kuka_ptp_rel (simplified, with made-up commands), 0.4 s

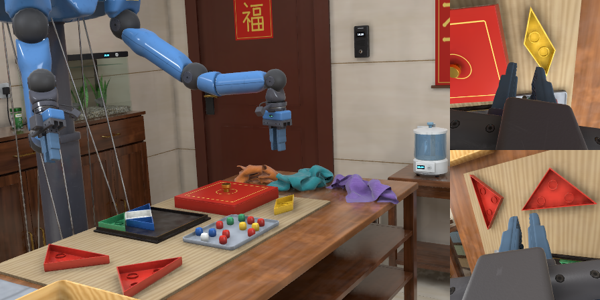R joints 35 3 131 0 -105 56, 419 -458 1115, 39 -28 -88, -92 -3 -39, 13. L joints 3 51 42 0 -93 68, 703 252 1032, 0 0 -100, 95 -32 0, 22. Torso joints 814. Base. Camera 1698 -1468 1386, -57 80 -18, 82 57 -6

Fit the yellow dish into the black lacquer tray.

R: PTP_REL {A1 -0.06, A2 -0.12, A3 -0.36, A4 -0.03, A5 0.47, A6 0.04}
L: PTP_REL {A1 0.02, A2 0.23, A3 -0.90, A4 0.00, A5 0.65, A6 -0.02}
SET_torso({t1 -34.9})
